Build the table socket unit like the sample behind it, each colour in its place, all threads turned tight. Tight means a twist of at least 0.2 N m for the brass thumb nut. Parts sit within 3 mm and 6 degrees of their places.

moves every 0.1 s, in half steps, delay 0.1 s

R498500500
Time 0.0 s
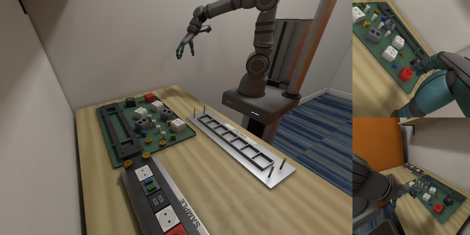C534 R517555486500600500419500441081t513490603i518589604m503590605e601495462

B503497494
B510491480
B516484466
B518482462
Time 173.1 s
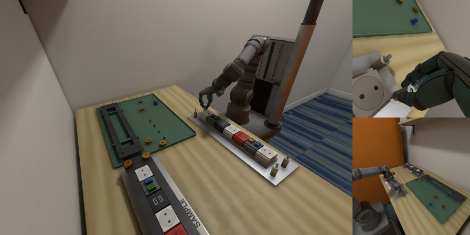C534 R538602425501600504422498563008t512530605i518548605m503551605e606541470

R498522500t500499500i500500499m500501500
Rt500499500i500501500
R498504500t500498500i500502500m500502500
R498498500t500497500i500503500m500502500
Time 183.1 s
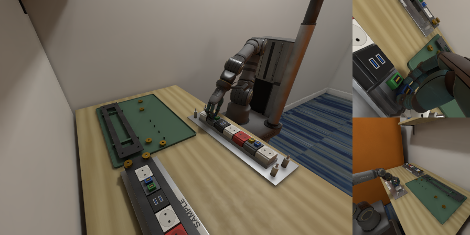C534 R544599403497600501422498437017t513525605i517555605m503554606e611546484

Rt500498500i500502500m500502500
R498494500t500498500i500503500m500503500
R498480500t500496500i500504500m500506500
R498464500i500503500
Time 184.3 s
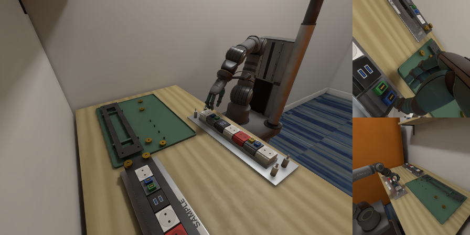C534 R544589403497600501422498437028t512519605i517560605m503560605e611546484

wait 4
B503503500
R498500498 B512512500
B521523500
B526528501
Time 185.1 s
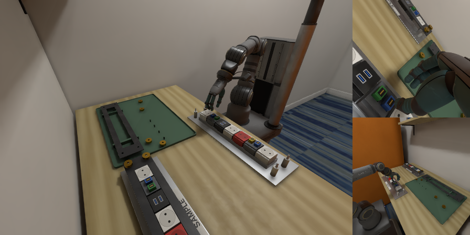C534 R543588399497600500422498437028t512519605i517560605m503560605e610546482

B524525501
B514515500
hold
hold
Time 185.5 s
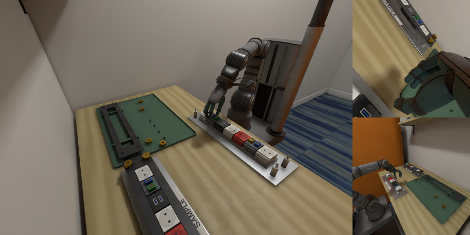C534 R540589386497600501422498437028t512519605i517560605m503560605e607546468

R499498504
hold
hold
hold
R468498493498500502500t500504500i500497500m500497500
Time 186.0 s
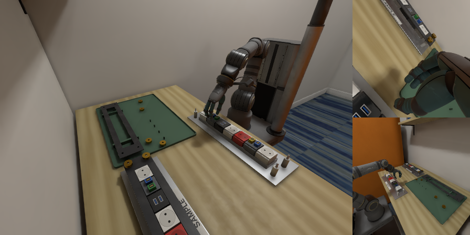C534 R540589387497600501422498437028t512519605i517560605m503560605e607546468

R439498486495502505500t500504499i500499500m500499500
R401500480493502509500t501508498i500496499m500498499
R379500480490504512500t500501500i500499500m500499500
R363500483490504512500t500503500i500498500
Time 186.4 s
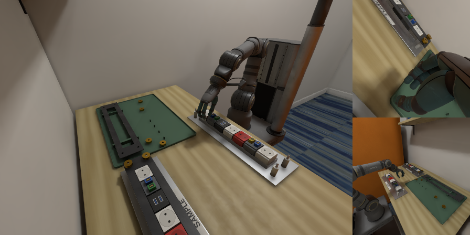C534 R530588385494600498422495438020t513525604i517557605m503558605e604544465

R356500486488504514500t500505499i500496500m500498500
R352500491488504514500t500499500i500499500
R351502497489504516500t500501500i500499500m500499500
R352502503489504516500t500496501i500501500m500499500
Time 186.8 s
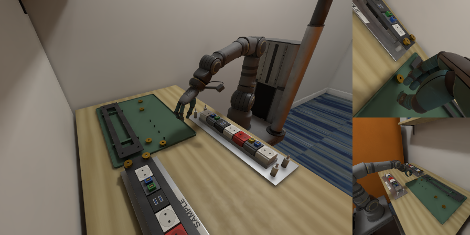C534 R508588383488599493421486440016t513526604i517554605m503556605e594541455

R351500509489504516500
R352500513489504516500
R351500519489504518500t500499500
R352500525487506518500
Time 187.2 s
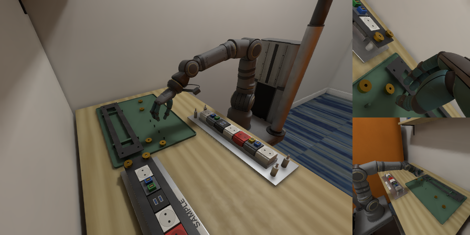C534 R485589384480597487422477443019t513524604i517555605m503555605e584540444

R353500529485506519500
R356500535485506521500
R356500539484506523500
R360502546482506525500
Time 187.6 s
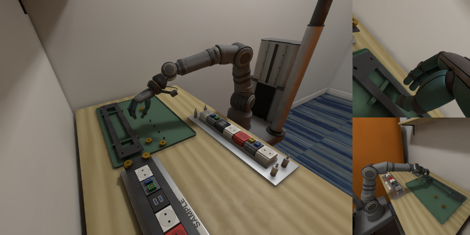C534 R462588388471594481423465447019t513523604i517555605m503555605e571544434

R363504554480506528500
R370512559479508530500
R381522563477508532500
R416544555479508530500e439538533
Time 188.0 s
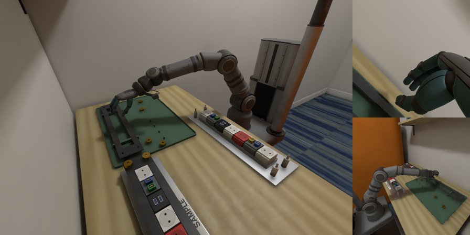C534 R438590397455585473428447454019t513523604i517555605m503555605e553553435

R455558544482508525500
R484550527
hold
R499512506497502505500
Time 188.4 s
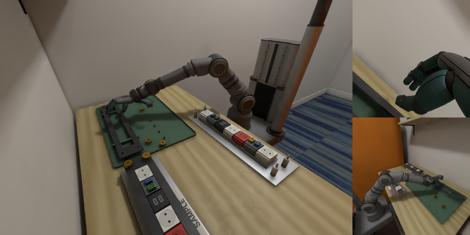C534 R433597402446578468433437461019t513523604i517555605m503555605e549556438

hold
hold
hold
hold
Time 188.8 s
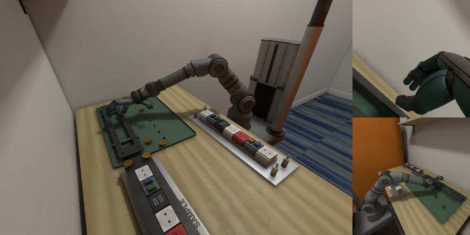C534 R432598402445577468433436462019t513523604i517555605m503555605e549556438

R495516497
R491532493502500502500
R489544494
R489546494
R491542495500500500500
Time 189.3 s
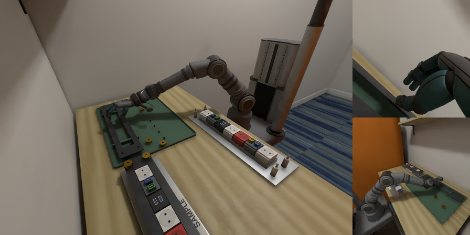C534 R431603401444577468434436461019t513523604i517555605m503555605e546558437

R491532495
R489522494
R486512492
R486506492
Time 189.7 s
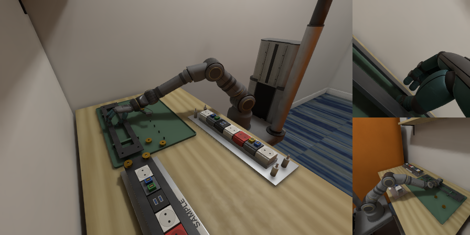C534 R430608401444577468434436461019t513523604i517555605m503555605e544560436

R488500492
R491500495
hold
hold
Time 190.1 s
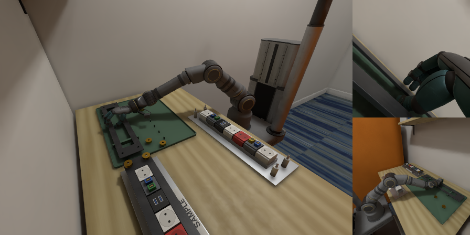C534 R428608399444577468434436461019t513524604i517555605m503555605e543562436

Rt500502500i500499500m500498500
Rt500504500i500497500m500496500
hold
Rt500504500i500496500m500496500
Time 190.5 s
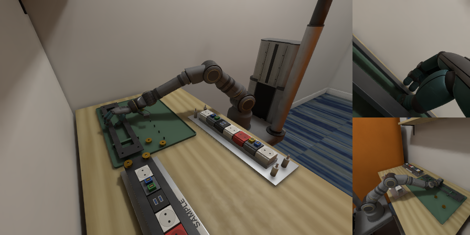C534 R428608400444577468434436461015t513526604i517553605m503553605e542562436

Rt500499500i500496500m500501500
Ri500498500
Rt501511496i500495498m500496498
Rt501515495i500493497
Rt501512497i500495498m500496499
Ri500495498
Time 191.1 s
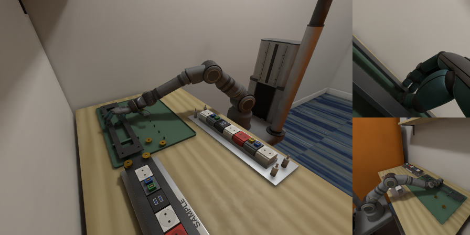C534 R428608400444577468434436461010t513528604i518550604m503551604e542562436

Rt501511497i500494498m500496499
Rt501512496i500493498m500495498
Rt501514495m500494498
Rt501515495i499492497
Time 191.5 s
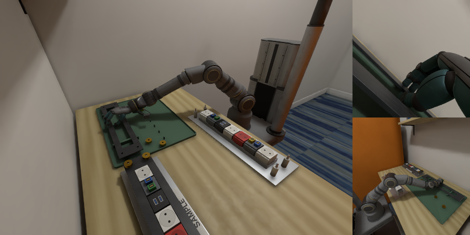C534 R428608400444576468434436462009t513529604i518549604m503551605e542562436

hold
Rt501516494i499490496m501493497
hold
R502500500t502517493i500489495m501492496
hold
Rt502519492i500488495m500492496
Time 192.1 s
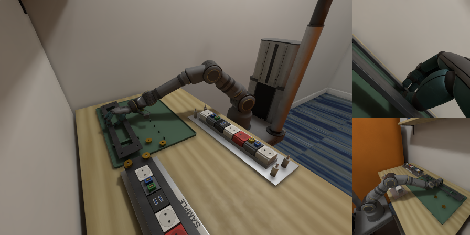C534 R428608400444576468434435462007t513530604i518549604m504551605e542562436

hold
Rt502520491i499487495m500491496
Rt502521491
Rt502522490i499486494
R500500502t502523489m501490495
R500494502
R500484502
R502466500500500500500t502522490m500491496
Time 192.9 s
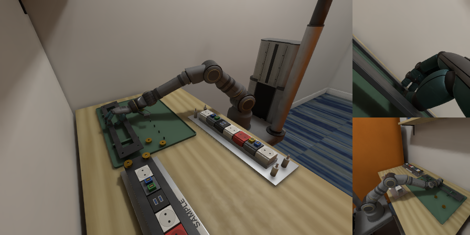C534 R428608400444577468434436462006t514531604i520549604m504550604e543562436

R506448497
R516432487498500502500i497487495
R534416472497500505500
R557414452495498507500
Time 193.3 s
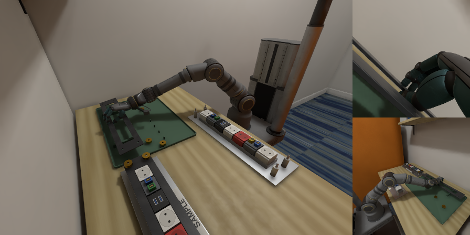C534 R428602399444576468434435462006t514530604i519548604m504550605e545560436

R578420432495498507500
R593438417495498507500
R602454409495498507500
R607470404495498507500t502521491i500489495
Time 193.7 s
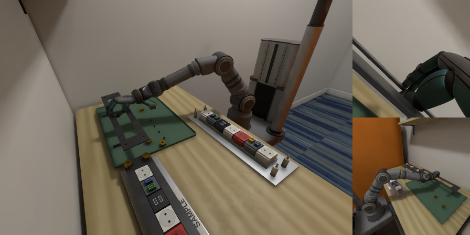C534 R439589390441573465437432463006t513530604i517548604m504550605e555552435

R609482404495498507500e582468468
R603490411497500507500e576478461
R585498427497500505500e570490449
R567500442497500505500e568502434
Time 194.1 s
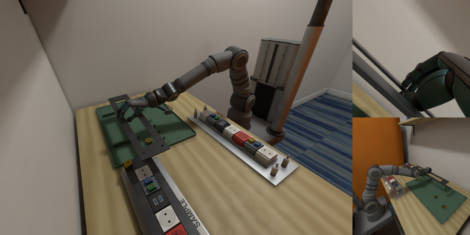C534 R455586374438569463441428464006t513530604i518548604m504550605e568546430

R558498447e572514421
R562496445497500505500e587528402
R577492430497500507500e613554377
R595486415495498509500e635586365
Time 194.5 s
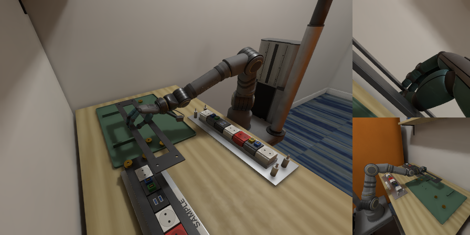C534 R465587365437568462441427465006t513530604i518548604m504550605e578548418

R609482402494498511500e647612373
R617480399494498511500e643626396
R618484397492498512500e631628425
R617490399494498511500e614620452
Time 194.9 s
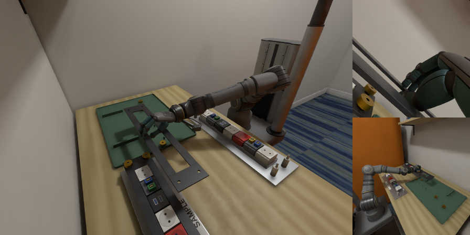C534 R483586349434564460445423467006t513530604i518548604m504550605e604567395

R613494400494498511500e597606473
R611498402493498509500e583596488
R609498402493498509500e568584496
R593500417495498507500e555568503
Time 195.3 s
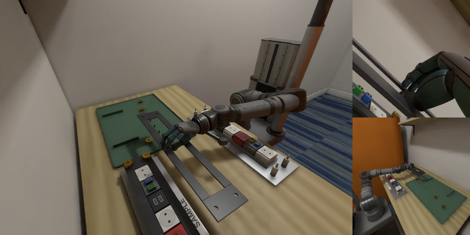C534 R499585335432559458450420469006t513530604i518548604m504550605e616580392

R564498444e533540504
Re517520503
hold
hold
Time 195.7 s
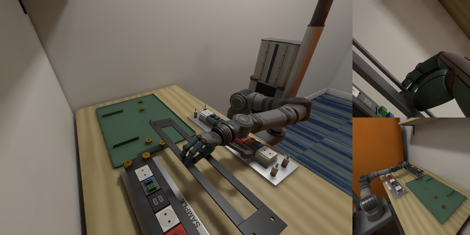C534 R511585324430556456452417470006t513530604i518548604m504550605e623589392

hold
Rm500491495
B498499500
B491497500
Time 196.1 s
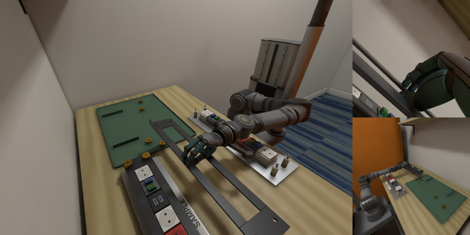C534 R511585323430556456453417470006t513530604i518548604m504550605e623589392

B480492500
B468487500
B458483500
B450481501
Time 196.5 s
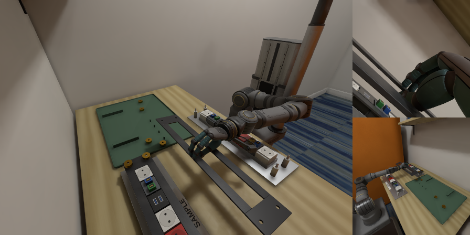C534 R517585332430556456452417470006t513530604i518548604m504550605e628589398

B444479501
B441477501
B441477500
B443478500
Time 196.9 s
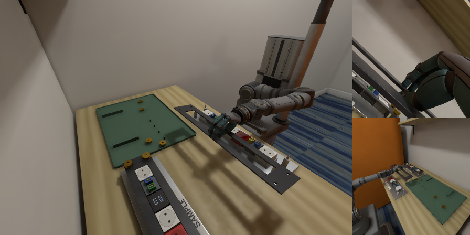C534 R534585352430556456453417470006t513530604i518548604m504550605e644589418

B447479501
B454482501
B464486500
B475490500
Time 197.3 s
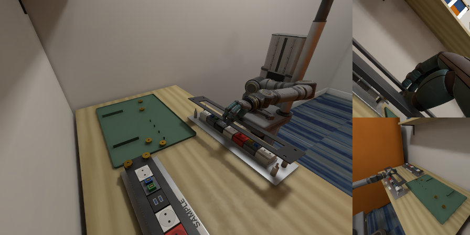C534 R551585372430556456453417470006t513530604i518548604m504550605e662589440

B486495501
Rt503521491i499490496m500490495
hold
hold
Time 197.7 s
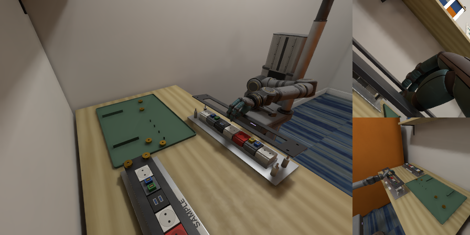C534 R553585374430556456453417470006t514530604i518548604m504550605e664589443

hold
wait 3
R498496502
Re499498504
Re497498507
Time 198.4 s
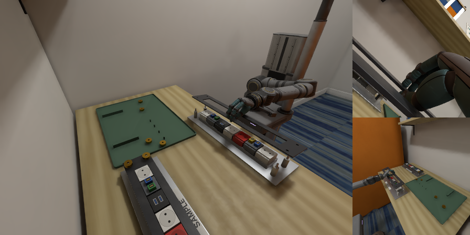C534 R553585374430556455453417470006t514530604i518548604m504550605e664589443

Re494498511
Re493496515
Re491496518
Re491496518
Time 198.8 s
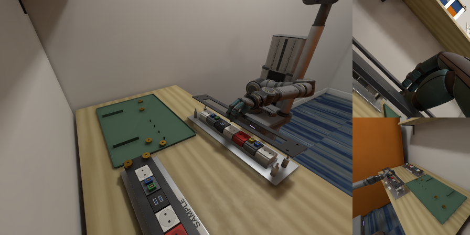C534 R553585374430556456453417470006t514530604i518548604m504550605e664589444

Rm500489494e491498518
R500498502e491498516
R498500502e492500514
Re495500509
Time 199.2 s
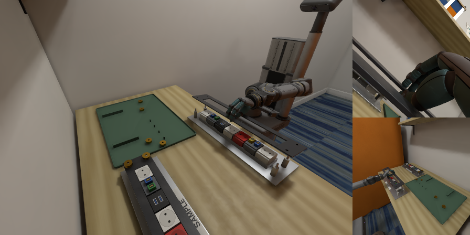C534 R553585374430556456453417470006t514530604i518548604m504550605e662589447

hold
hold
hold
hold
R499516506
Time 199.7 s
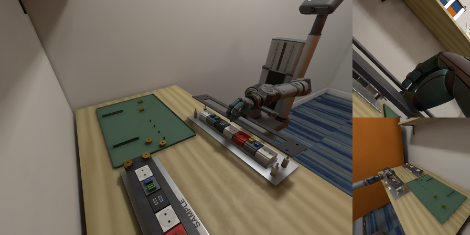C534 R553585374430556456453417470006t514530604i518548604m504550604e662590448

R498532511500502500500
R498542511
R499540506
R499528504
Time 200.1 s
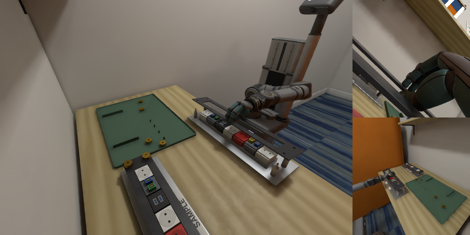C534 R553590375430556456453417470006t514530604i518548604m504550604e663594446

R498514502
hold
hold
hold
hold
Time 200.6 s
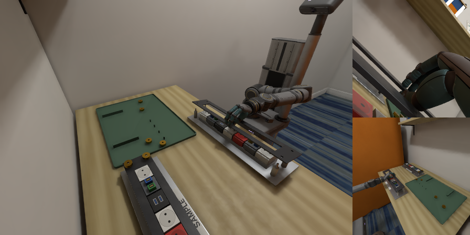C534 R553593376430556456453417470006t514530604i518548604m504550604e664598445

R496504503500498500500
R494510503502496500500e498522490
R492514503
R494516503
R496514503
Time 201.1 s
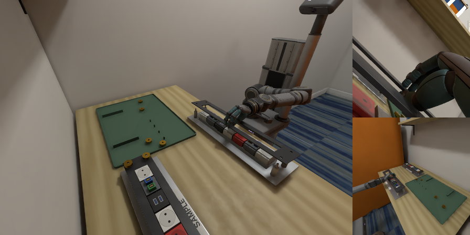C534 R552594376430556455453417469006t514530604i518548604m504550604e664601444

R498512502
R498508502
R498506502
R498506502498500500500
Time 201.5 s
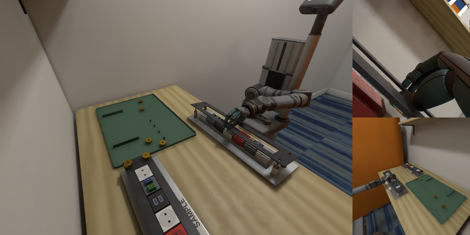C534 R552596376430556455453417469006t514530604i518548604m504550604e664604443

R500506502498500502500e501534492
R501504504497500505500e502552489
R500504502495500507500e502562489
R500502502493500509500t502521491i499491497m500489493
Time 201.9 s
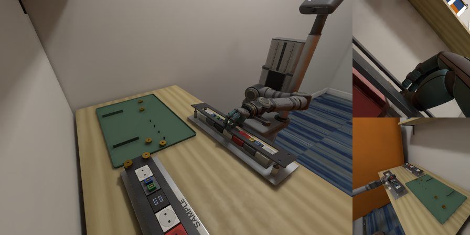C534 R552597376430555455454416469006t514530604i518548604m504550604e664608442

R500500502493500509500
R500500502495500507500
hold
hold
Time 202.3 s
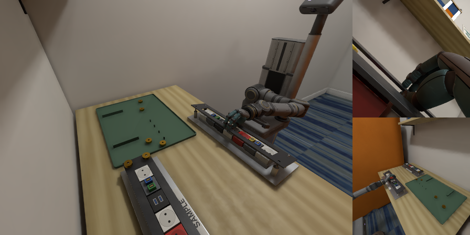C534 R552598376427550453459413472006t513530604i517548604m503550604e664617440

hold
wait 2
R498498502500502500500
Rt501511496i500496498m501494496
R498498502500500500500t500501500i500499500m500499500
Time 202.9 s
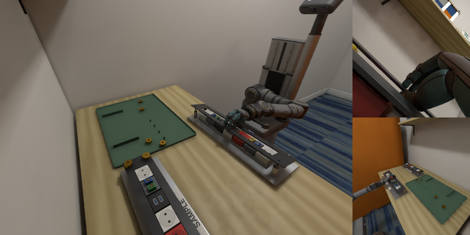C534 R552598376427549453459413473006t513530604i517548604m503550604e663618440

R500496502t500499500i500501500m500501500
Rt500499500i500502500m500502500e502506498
R503494504t500500499i500503500m500503500
R505496505t500500499i500503500m500503500
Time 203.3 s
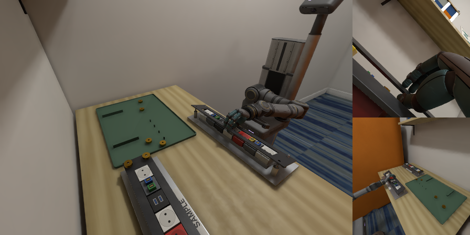C534 R552597376427549453460413473012t513526605i517549604m503551604e663619440

R508496509
R512498510
R512496510
R512496510t501503499
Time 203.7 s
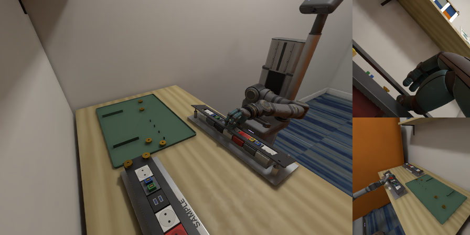C534 R554597377427549453460413473016t513524604i517552604m503553604e665619441

R510492509
R507486507t500499500i500501500
R500480502503502493500i500502501m500501501
R491478497511502482500t499498501
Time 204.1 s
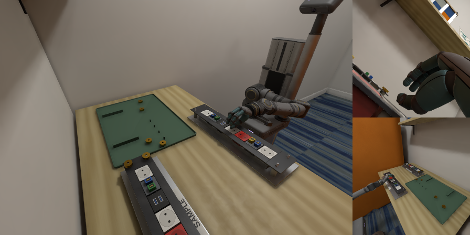C534 R555595378427549453459413473015t513526603i517552604m503553604e666618442

R485480493516504473500i500502501
R481484493517502471500
R482484491517502471500
R490482491513500480500
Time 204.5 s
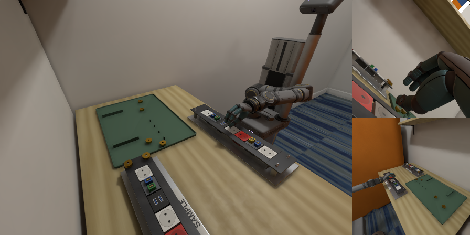C534 R553594378433562459447421467018t513524604i518554605m503554605e665597446

hold
hold
hold
hold
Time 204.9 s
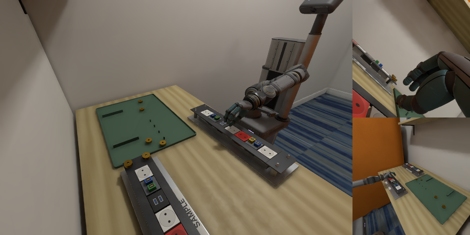C534 R553592376438568461442427464018t513524604i518554605m503554605e657575456

R498498500
hold
hold
hold
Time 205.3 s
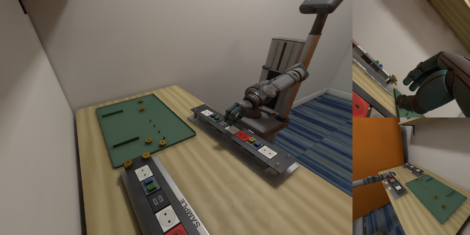C534 R553591376438568461442427464018t513524604i518554605m503554605e656575456

R498494502
R498482502e500484502
R498466502e500468500
R498448502e497448505
R498436502e490430512
